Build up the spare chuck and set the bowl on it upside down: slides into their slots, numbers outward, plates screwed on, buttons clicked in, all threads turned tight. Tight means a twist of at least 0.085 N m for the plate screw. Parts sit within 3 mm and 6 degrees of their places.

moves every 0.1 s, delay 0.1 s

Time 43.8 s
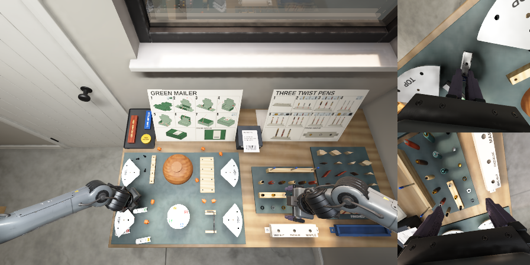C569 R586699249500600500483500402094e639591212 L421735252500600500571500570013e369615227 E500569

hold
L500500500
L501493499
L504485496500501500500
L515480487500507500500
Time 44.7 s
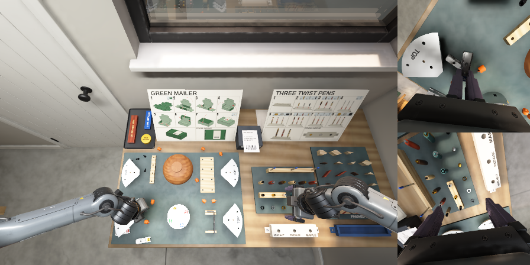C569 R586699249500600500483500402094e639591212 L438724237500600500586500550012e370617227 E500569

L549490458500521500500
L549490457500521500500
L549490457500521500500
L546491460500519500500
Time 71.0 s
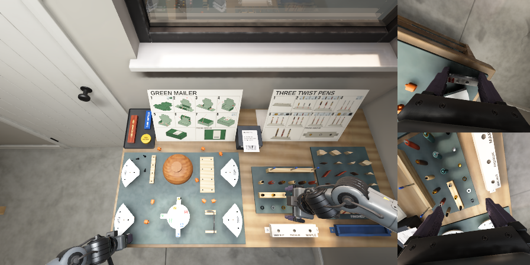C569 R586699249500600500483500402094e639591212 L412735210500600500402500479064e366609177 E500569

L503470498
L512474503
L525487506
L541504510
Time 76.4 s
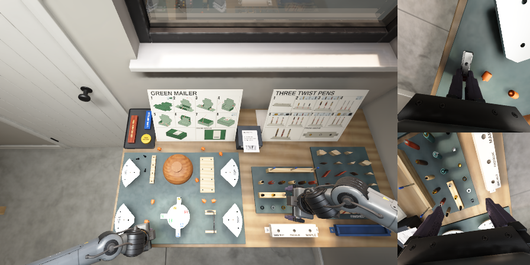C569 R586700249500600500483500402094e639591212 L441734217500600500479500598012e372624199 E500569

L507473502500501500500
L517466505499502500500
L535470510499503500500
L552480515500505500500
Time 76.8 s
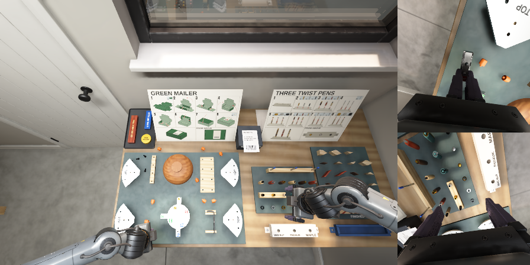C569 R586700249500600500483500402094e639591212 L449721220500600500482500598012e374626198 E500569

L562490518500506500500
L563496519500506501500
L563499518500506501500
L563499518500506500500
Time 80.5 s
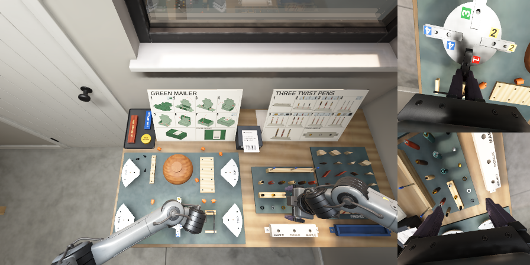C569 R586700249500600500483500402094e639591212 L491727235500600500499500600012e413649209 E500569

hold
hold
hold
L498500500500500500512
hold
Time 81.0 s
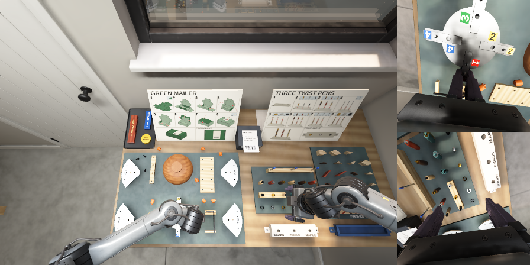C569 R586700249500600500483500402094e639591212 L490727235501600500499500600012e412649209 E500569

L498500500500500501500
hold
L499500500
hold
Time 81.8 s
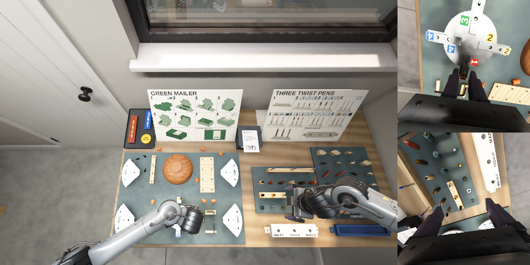C569 R586700249500600500483500402094e639591212 L489723235500600500499500600024e413649204 E500569

L459491498500498500540
L445496497500497500540
L437499497500492500540e449478489
L435500497500484500537e448472489
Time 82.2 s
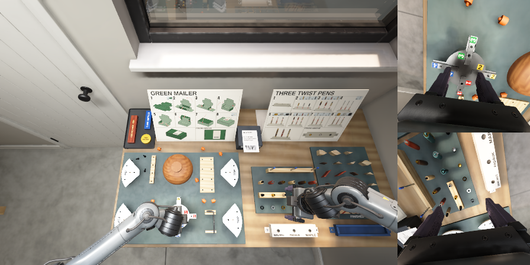C569 R586700249500600500483500402094e639591212 L466720234500600500492500600064e396642196 E500569

L436500497500474500500e452467483
L437501496500464500500
L442501497500459500500
L451500498500456500500
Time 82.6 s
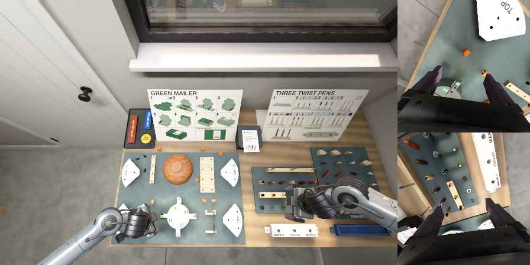C569 R586699249500600500483500402094e639591212 L439720233500600500445500583094e378628186 E500569

L457500498500455500500
L459500498500455501500
L461500498500456501500
L465501498500460500500
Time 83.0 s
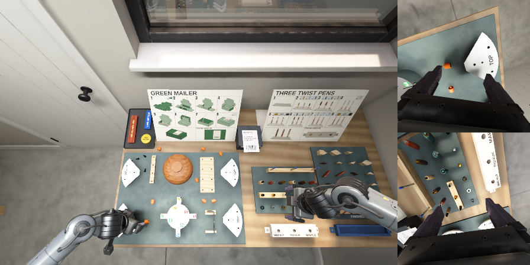C569 R586699249500600500483500402094e639591212 L421720232500600500405500530094e374620176 E500569

L474504499500470500500
L486508500500483500500
L495508500500493500500
L498504500
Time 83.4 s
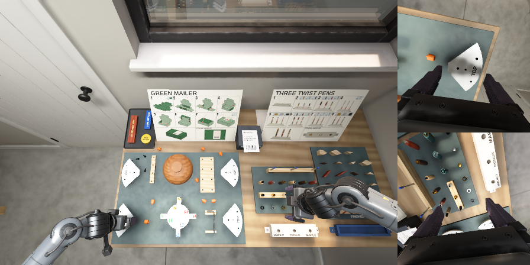C569 R586699249500600500483500402094e639591212 L413723231500600500400500499094e375619172 E500569

hold
hold
L500505499
L500510499
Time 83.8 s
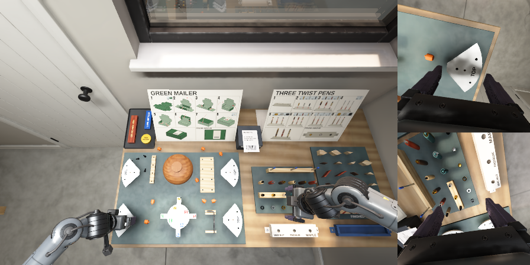C569 R586699249500600500483500402094e639591212 L413724231500600500400500500094e375619172 E500569

L500513500
L500514500
L500512500
L500508500500500500460
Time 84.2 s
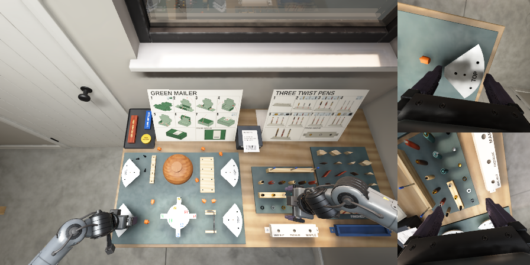C569 R586699249500600500483500402094e639591212 L413730231500600500400500499094e377621172 E500569

L500503500500500500460
L500500500500500500460
L500500500
L500500500500500500460
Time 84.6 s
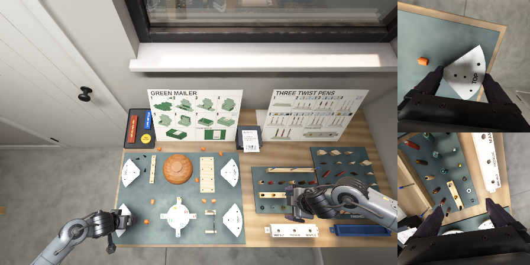C569 R586699249500600500483500402094e639591212 L413730231500600500400500500085e377622172 E500569

L500500500500500500490
L500499500500500500490
L502493500500500500490
L508487501
L525485503
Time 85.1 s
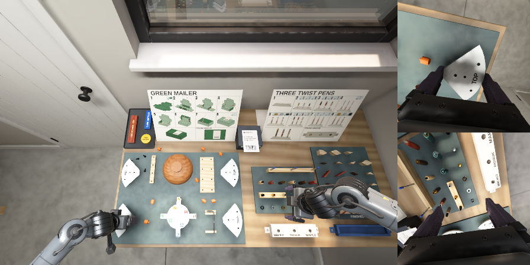C569 R586699249500600500483500402094e639591212 L414727231500600500400500500085e377621172 E500569

L544485504
L557485505
L562486505
L562487505
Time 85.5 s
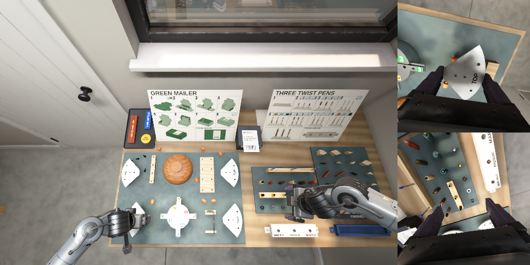C569 R586699249500600500483500402094e639591212 L437721233500600500400500500085e388631172 E500569

L558488505
L546495504
L532502503
L517510501
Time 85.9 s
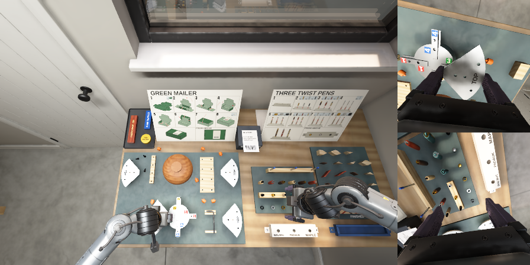C569 R586699249500600500483500402094e639591212 L458719235500600500400500500085e399639177 E500569

L506514500
L500510500
hold
L500500500
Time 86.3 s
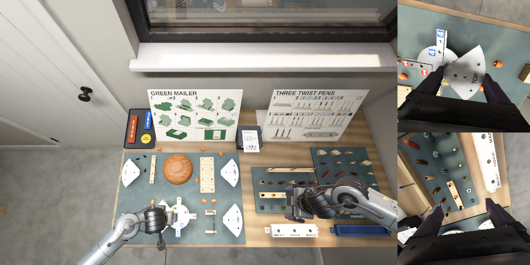C569 R586699249500600500483500402094e639591212 L459723235500600500400500500085e397640181 E500569

hold
L499500500
L500501500
L500502500
L500502500
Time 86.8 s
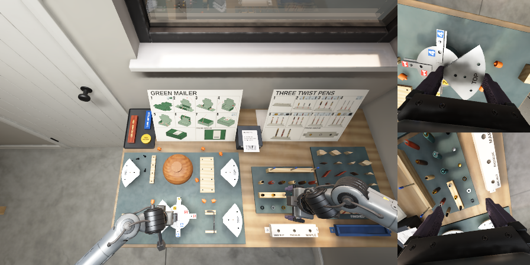C569 R586699249500600500483500402094e639591212 L459723235500600500400500500085e396640181 E500569

L500502500
L500502500
L500502500
L500503500
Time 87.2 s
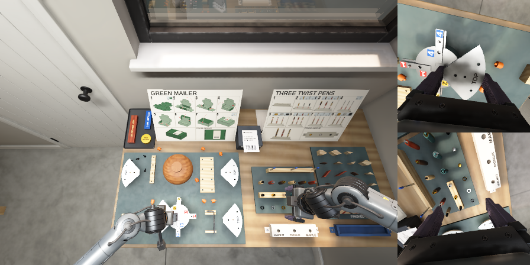C569 R586699249500600500483500402094e639591212 L459724235500600500400500500085e396640182 E500569

L500503500
hold
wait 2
L500501500501501500510
hold
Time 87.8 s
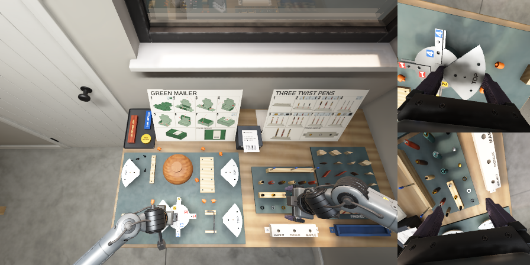C569 R586700249500600500483500402094e639591212 L459725235500600500400500500085e395639183 E500569

L500501500500500500500
hold
L500499500
L501493500
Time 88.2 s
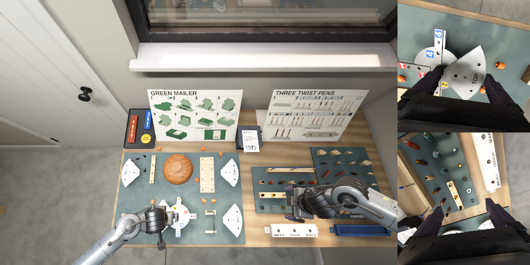C569 R586699249500600500483500402094e639591212 L459725235500600500400500500094e395639183 E500569

L505488500
L518488499
L533490498
L548494498
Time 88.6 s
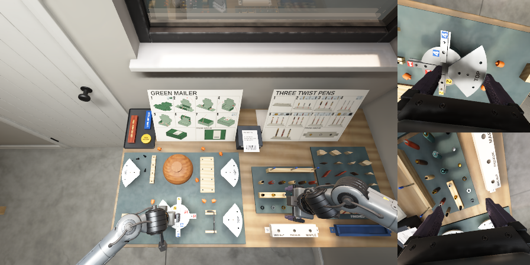C569 R586700249500600500483500402094e639591212 L465721235500600500400500500094e400642183 E500569

L557499498
L562500498
L562500498
L562500497
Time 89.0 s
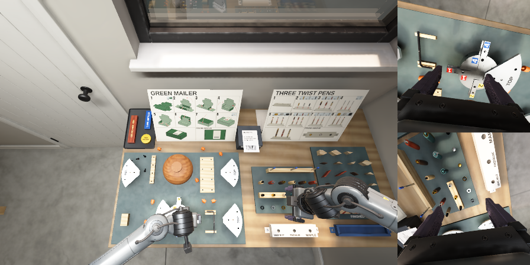C569 R586699249500600500483500402094e639591212 L490720234500600500400500500094e414649196 E500569

L562500497
L561500498
L560500498
L554500498500500500500
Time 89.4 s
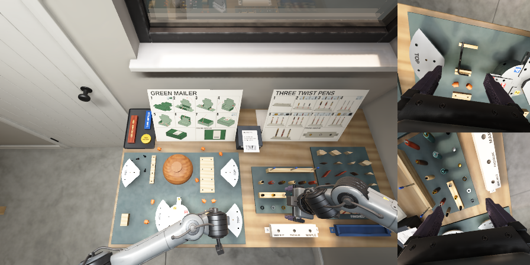C569 R586699249500600500483500402094e639591212 L517720233500600500400500500094e436652206 E500569

L545501498
L528505499
L513509499e513497509
L503507500
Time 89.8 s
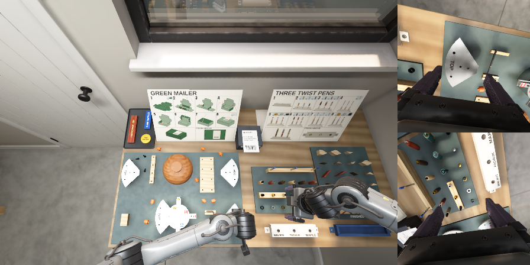C569 R586699249500600500483500402094e639591212 L533722232499600500400499500094e448650211 E500569

hold
hold
L499500499
hold
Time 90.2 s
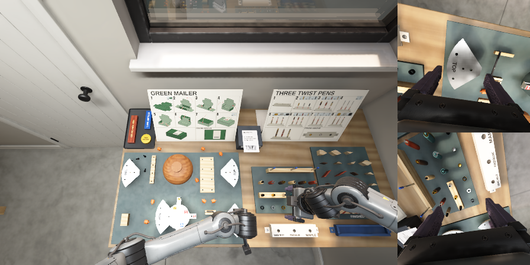C569 R586700249500600500483500402094e639591212 L534723233500600500400500500094e449650212 E500569

hold
hold
L500501499
hold
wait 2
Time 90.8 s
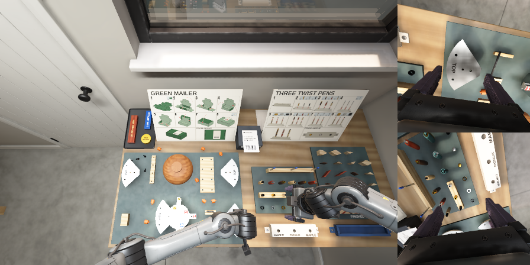C569 R586700249500600500483500402094e639591212 L534723232500600500400500500094e448650212 E500569

L500504500
L500509499500499500500
L500513499
L500515500
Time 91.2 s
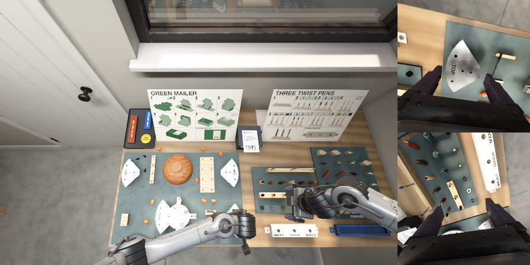C569 R586700249500600500483500402094e639591212 L534727232499600500400499499094e449650212 E500569

L500512500
L500507500500500500460
L501503500499500500460
L501500500500500499460
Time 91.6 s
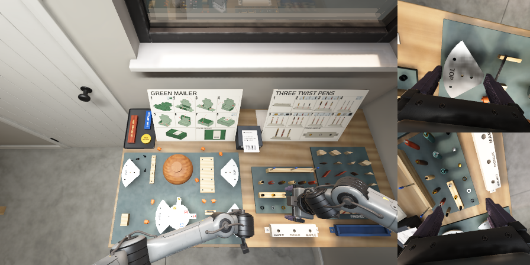C569 R586700249500600500483500402094e639591212 L534730232499600500400499499094e450650213 E500569

hold
L499500500500500500500
L500500501500500500460
L500499500500500500490
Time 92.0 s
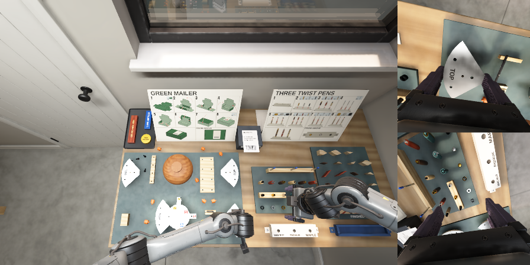C569 R586700249500600500483500402094e639591212 L534730232500600500400500499085e449650213 E500569

L499494500500501500490
L495488499500504500490
L481486497500514500500
L465486494500525501500
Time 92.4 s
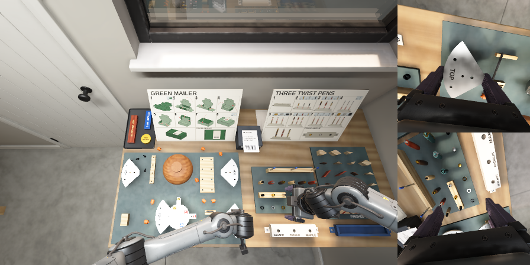C569 R586699249500600500483500402094e639591212 L530726231500600500400500509085e445651212 E500569

L453488491500534501500
L447489490500540500500
L444490490499542500500
L443490490500542501500
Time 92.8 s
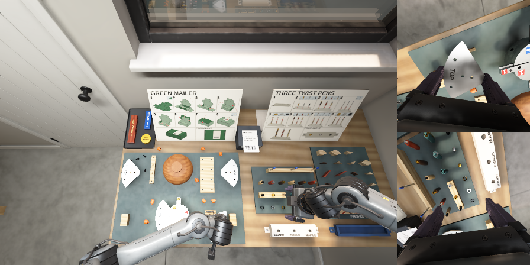C569 R586700249500600500483500402094e639591212 L508721227501600500422500562085e425651205 E500569

L444490490500542501500
L445490490500541501500e463491487
L449491490500538501500e466490493
L455494493500534501500e465488500
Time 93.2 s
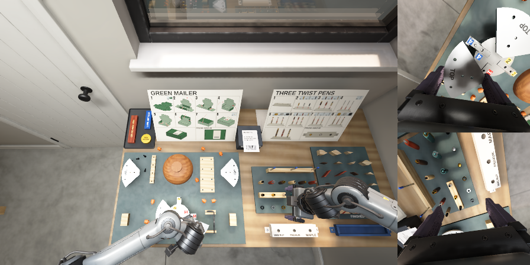C569 R586700249500600500483500402094e639591212 L484716223500600501472499596085e407647201 E500569

L468504494499525500500e466487518
L481514496499515500500e471486535
L491518499500507500500
L497516499
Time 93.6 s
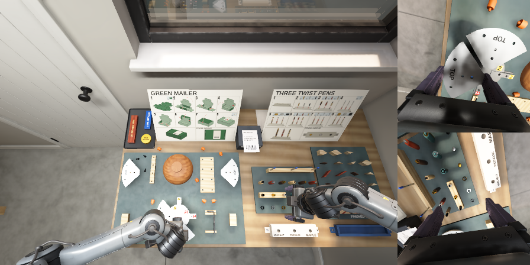C569 R586699249500600500483500402094e639591212 L474720221500600500498500600085e395641212 E500569

L499509499
hold
hold
hold
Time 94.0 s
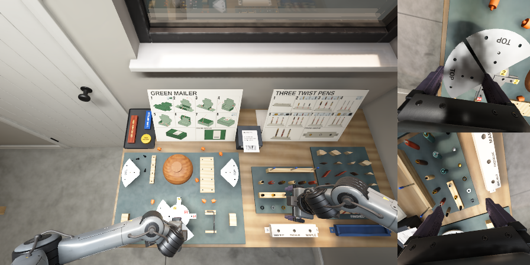C569 R586700249500600500483500402094e639591212 L474723221500600500498500600085e394641215 E500569

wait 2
L500500501
L500501501
L499502501
L499503500
L499503500
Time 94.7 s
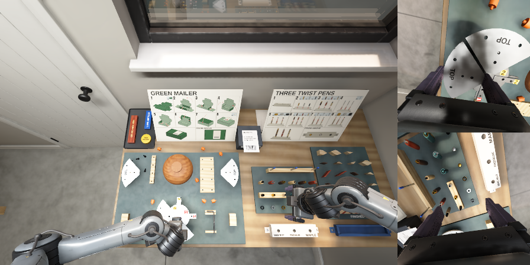C569 R586700249500600500483500402094e639591212 L474724221500600500498500600085e394640216 E500569

L500503500
L500503500
L500503501
hold
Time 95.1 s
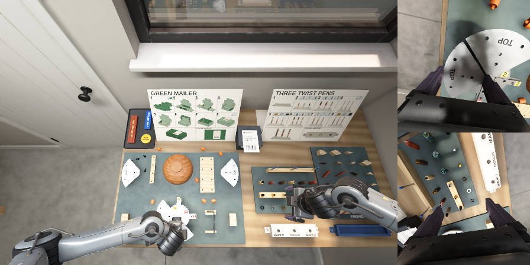C569 R586700249500600500483500402094e639591212 L474725221500600500498500600085e394640217 E500569

hold
hold
L500501500500500500510
hold
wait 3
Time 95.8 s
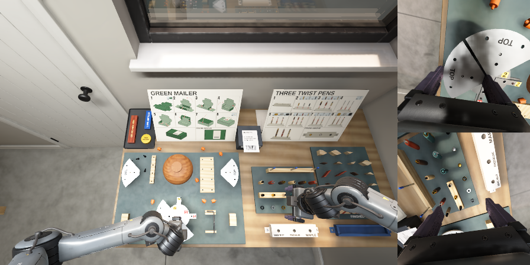C569 R586700249500600500483500402094e639591212 L474725221500600500498500600094e394640217 E500569

hold
L500498500
L500493501
L497488503500502500500
L488488512500509500500
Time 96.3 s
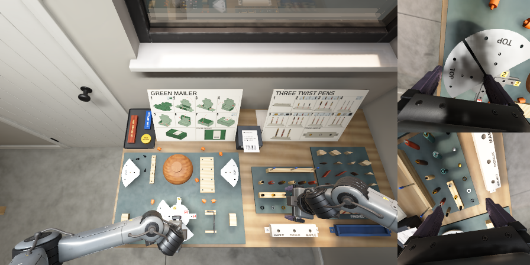C569 R586700249500600500483500402094e639591212 L474723221500600500499500600094e393640215 E500569

L477491524500517500500
L467495535500524500500
L460498541500529500500
L457500544500532500500
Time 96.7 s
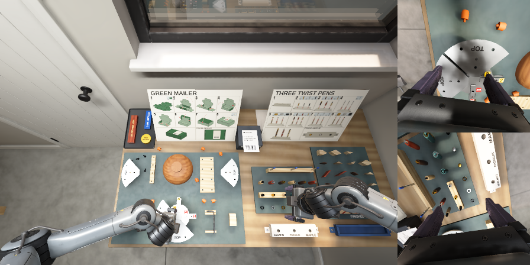C569 R586700249500600500483500402094e639591212 L462720233501600500528500596094e385633223 E500569

L457501545500532500500
L458501545500532500500
L458501544500532501500
L457500544500532500500
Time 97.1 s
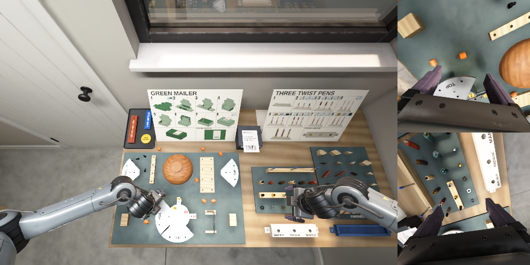C569 R586700249500600500483500402094e639591212 L443720253500600500570500572094e375621231 E500569

L457500544500532500500
L457500545501532500500
L459501544501531500500
L462501539500529500500
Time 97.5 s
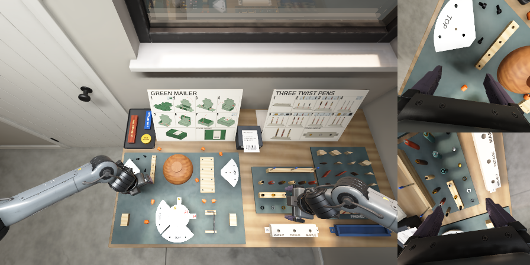C569 R586700249500600500483500402094e639591212 L425720272500600500595500531094e370612236 E500569

L469501532500524500500
L481505521500515500500
L491509509500507501500
L498507502
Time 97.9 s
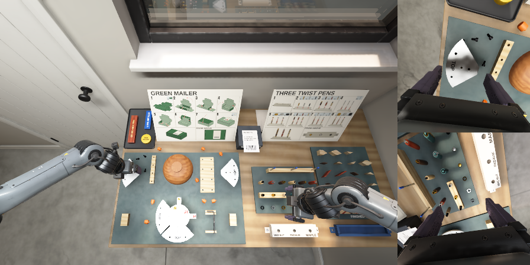C569 R586700249500600500483500402094e639591212 L413722284500600500600500501094e371610240 E500569

hold
hold
hold
L500505499
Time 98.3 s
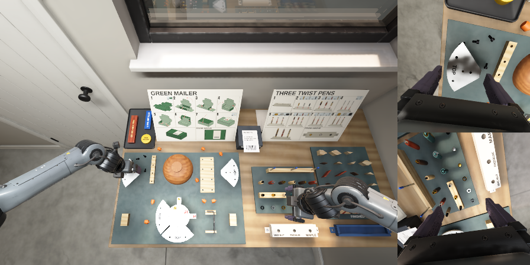C569 R586700249500600500483500402094e639591212 L413723285499600500600501500094e371610240 E500569

L500510500500500499500
L501514500
L501514500
L500512500
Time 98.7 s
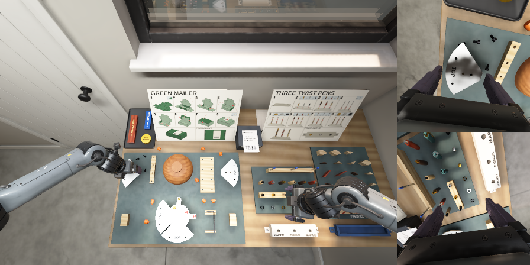C569 R586700249500600500483500402094e639591212 L413728284500600500600500500094e373613240 E500569

L500507501501500500460
L500503500501500500460
L500501499500500500460
L500500500500500500460
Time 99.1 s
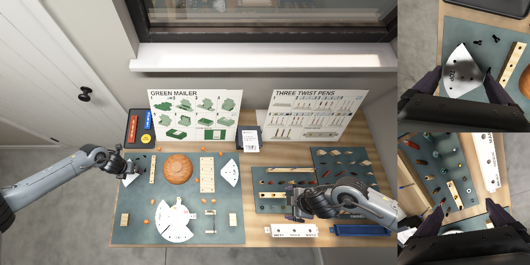C569 R586700249500600500483500402094e639591212 L413730284500600500600500500086e374614240 E500569

L500500501500500500490
L500500500500500500490
L500499500500500500490
L502493499500501500500
L507487497500505500500
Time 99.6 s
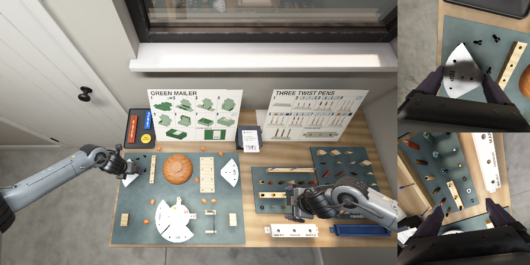C569 R586700249500600500483500402094e639591212 L413730284500600500600500500085e373613240 E500569

L521486488500516500500
L537487478500527500500
L549488471500535500500
L554489469500540500500e513505514
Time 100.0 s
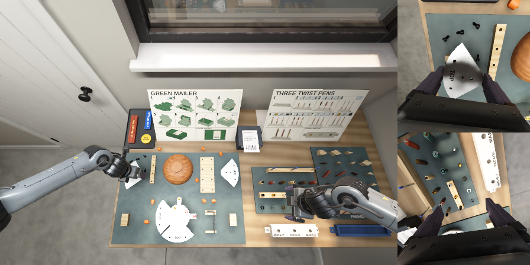C569 R586700249500600500483500402094e639591212 L425724278500600501596500471085e374613241 E500569

L555489468500541500500
L555489469499540500500
L555489468499540500500
L555489469500540500500
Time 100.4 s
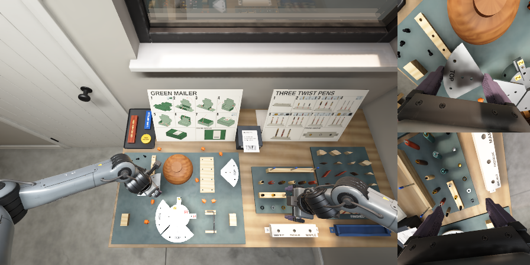C569 R586700249500600500483500402094e639591212 L449719264500600500560500420085e384618249 E500569

L551489470500538500500
L545492474500533500500
L533502481500524500500
L521513488499515500500
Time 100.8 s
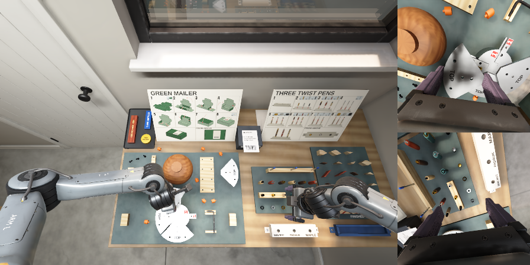C569 R586700249500600500483500402094e639591212 L470716251501600500510500401085e400623257 E500569

L509518494499507500500
L503517499
L500510500
hold
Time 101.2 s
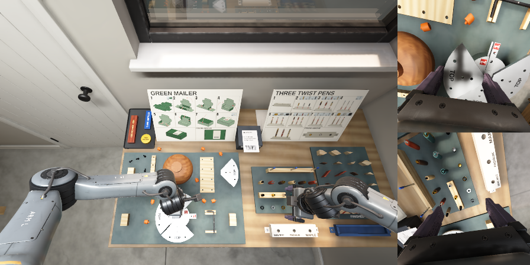C569 R586700249500600500483500402094e639591212 L474723249500600499501499400085e403626256 E500569

hold
hold
hold
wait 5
L501501500
